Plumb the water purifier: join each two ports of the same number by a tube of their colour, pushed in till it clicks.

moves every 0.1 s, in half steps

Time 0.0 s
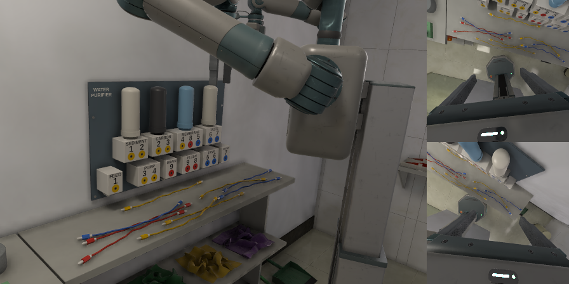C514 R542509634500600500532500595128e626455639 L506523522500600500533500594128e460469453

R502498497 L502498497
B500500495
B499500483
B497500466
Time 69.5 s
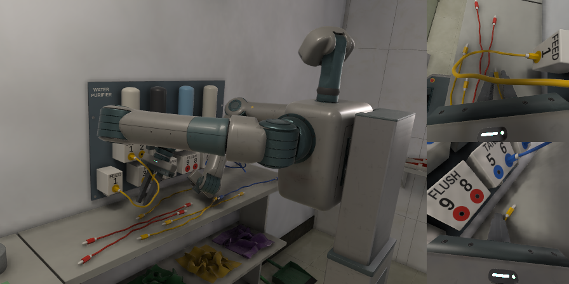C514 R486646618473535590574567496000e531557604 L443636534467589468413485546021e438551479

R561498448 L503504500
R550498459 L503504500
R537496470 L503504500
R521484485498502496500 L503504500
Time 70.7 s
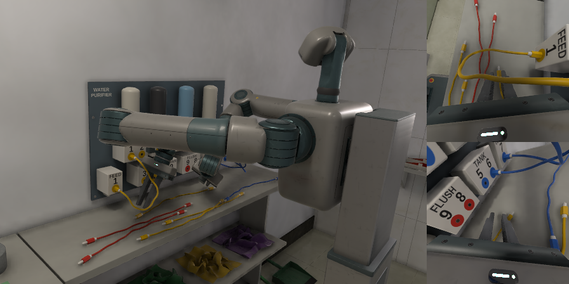C514 R499640610497560580584545469021e537547612 L443639534467589468413485546021e439553479

R514498501466522485500 L503500500
R514498501467522488500
R514500501465522490500 L503500500
R513500499467522491500
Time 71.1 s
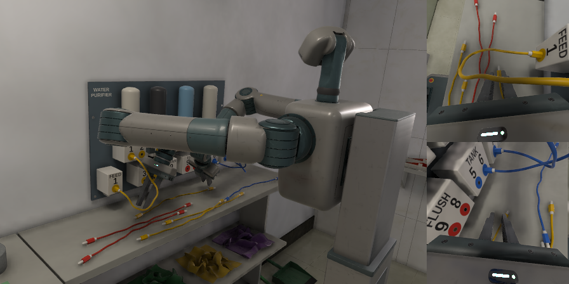C514 R501640610513574566582530450021e542546619 L443640534467589468413485546021e439553479

R511500498466524492500
R512500497468524494500
R511500498468524496500
R510500497474520498500 L503500500
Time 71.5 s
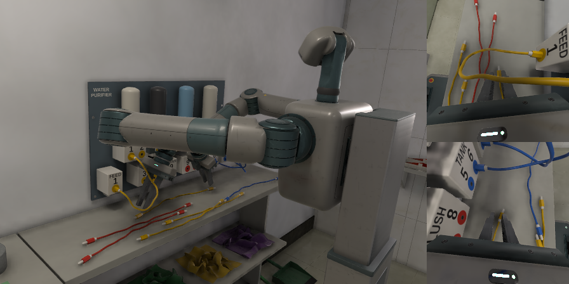C514 R503641609525585546574514434021e548547625 L443640534467589468413485546021e439553479

R508498499478516499500
R505498496484512501500
R504498498490508500500
R504498498494506501500
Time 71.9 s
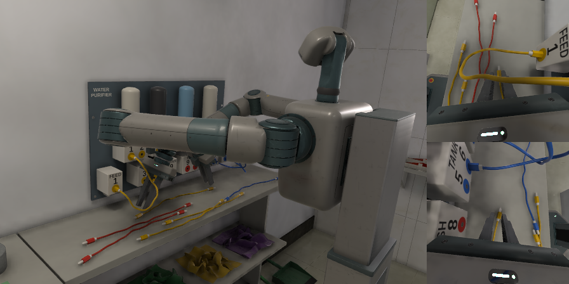C514 R504641609529589534568506427021e551548628 L443640534467589468413485546021e439554479

hold
R503498500
hold
hold
R507508500502504501500 L497506500500502500500
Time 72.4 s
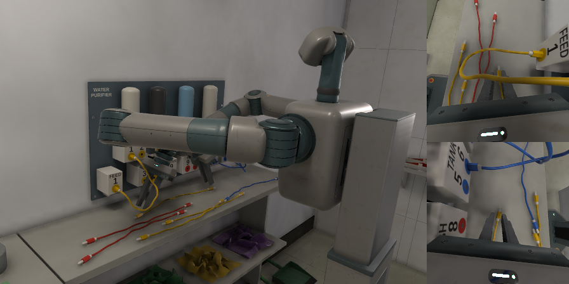C514 R504640609529590533567505426021e552548628 L443640534467589468413485546021e439554479

R510518500505510504500 L494516501500504500500e500504503
R513528502506514505500 L490528500500508500500
R512532501506514505500 L489534502502508501500
R509530502505510504500 L492534501
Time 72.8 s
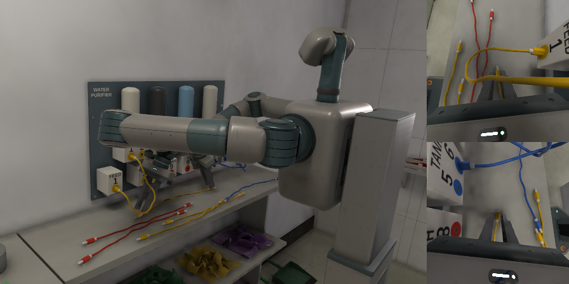C514 R505645609530589534562509422021e552551628 L441644534466589469415485550021e439555479

R506526502 L497528500
R504518501 L500516500500502500500
hold
hold
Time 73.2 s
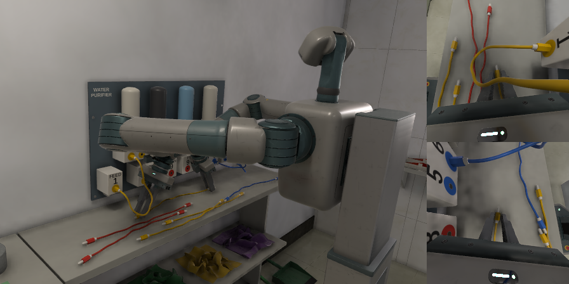C514 R506648610530589534560510420021e552553628 L440648534465589469415484551021e439557479

L503500500
hold
R503502500499500502479 L503500500500500500479
hold
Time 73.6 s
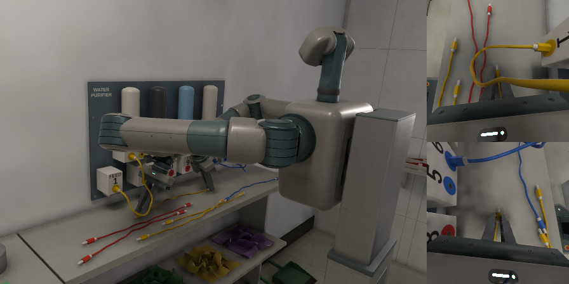C514 R506648610530589534560510420014e552553628 L440648534465589470415484551013e439557479

hold
R503500500500500500500
hold
hold
R504478498 L504476498
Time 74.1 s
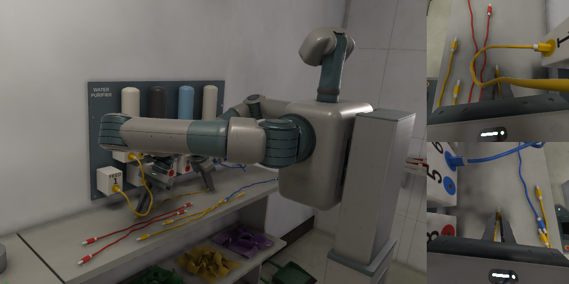C514 R506648610530589534560510420013e552553628 L440648534465589469415484551013e439557480

R506452495 L509452494
R513420489500496500500 L523422482500496500500
R520410483500492500500e511438505 L543410465500490500500
R523428475500484500500 L570428442498482499500e497462478
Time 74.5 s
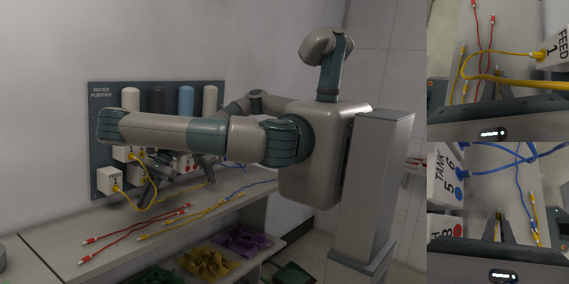C514 R507640609529589534561511421013e554546630 L442640532465589470415484550013e438551476

R526458472500478500500 L593458424498476499500e499458487
R525480469500472497500 L606482416498476499500e500470490
R521484471498466499500 L608488418498480499500e501480496
R512480474498462499500 L597488439497496498500
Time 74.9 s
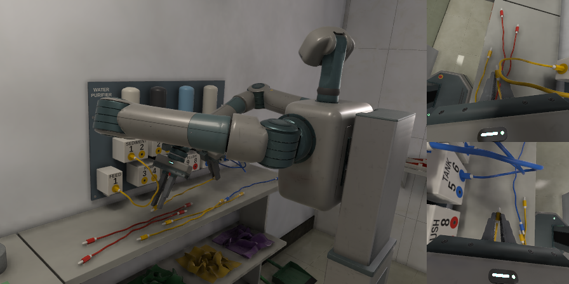C514 R511632603523589539573510433013e555540630 L460632518470589466409483538013e438545473

R500470480498460499500 L578484465498516496500
R489468487500460497500 L556486494496532495500
R483466493500462497500 L538486513496540495500
R482466494498464499500 L524486525497544498500
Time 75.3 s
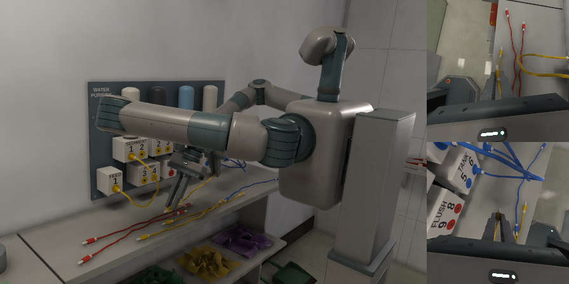C514 R510627600514589543588509453013e555536629 L471630515467589469415486551013e438544477

R482466494498466499500 L519486529497546498500
R483468493498466499500 L516486529498546499500
R483470493500466497500 L513486529498546496500
R482472491500466497500 L509486532498546496500
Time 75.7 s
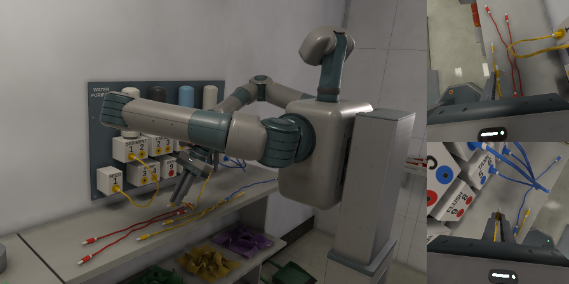C514 R507621599506590544596508473013e555531629 L474627520461589478433488573013e440542482

R483472490500466497500 L505488534497544498500e505482514
R481472489498466499500 L502490534498544499500
R481472489498464499500 L498490536498546499500
R481474489498464499500 L497490538498546499500
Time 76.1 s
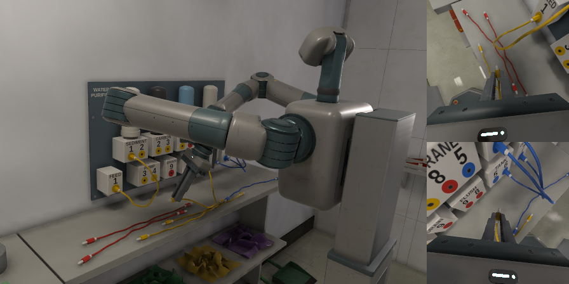C514 R503616597497590544600506494013e556528629 L474626526457589488455491589013e440539484

R481474489501466498500 L493490540498546499500
R481476489501466498500 L492492541497546500500
R481476489501466498500 L489492542497546500500
R478474489500466497500 L488494543497544500500
